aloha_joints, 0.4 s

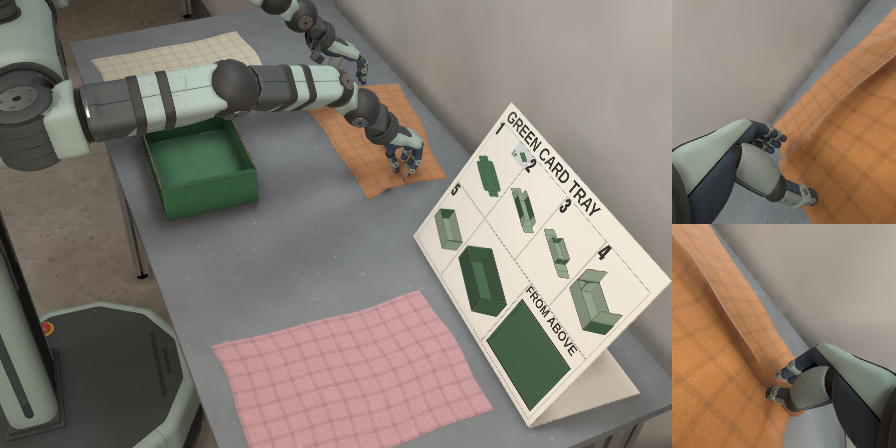R joints 95 2 40 42 29 -8 -34, 718 -114 13, 3 0 -100, 100 8 3, 0, tips 13 29 105, 18 39 104, 5 39 106, -11 38 102. L joints 113 -4 7 64 11 -11 4, 691 154 48, 1 0 -100, -100 -8 -1, 70, tips 13 2 105, 17 -81 106, 3 -81 105, -10 -81 102. Torso joints 679. Base. Camera 187 -1219 982, 25 69 -68, 95 -32 2
[1.964, -0.070, 0.128, 1.118, 0.190, -0.188, 0.066, 0.87, 0.013, 0.002, 0.105, 0.017, -0.081, 0.106, 0.003, -0.081, 0.105, -0.010, -0.081, 0.102, 1.665, 0.040, 0.698, 0.730, 0.510, -0.144, -0.591, 0.00, 0.013, 0.029, 0.105, 0.018, 0.039, 0.104, 0.005, 0.039, 0.106, -0.011, 0.038, 0.102, 0.679, 0.000, 0.000, 0.000]

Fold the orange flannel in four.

[1.933, -0.078, 0.126, 1.060, 0.186, -0.216, 0.058, 0.87, 0.013, 0.002, 0.105, 0.017, -0.081, 0.106, 0.003, -0.081, 0.106, -0.010, -0.081, 0.102, 1.652, 0.037, 0.695, 0.718, 0.505, -0.148, -0.592, 0.00, 0.016, 0.059, 0.091, 0.015, 0.023, 0.095, 0.004, 0.029, 0.101, -0.011, 0.038, 0.102, 0.679, 0.000, 0.000, 0.000]
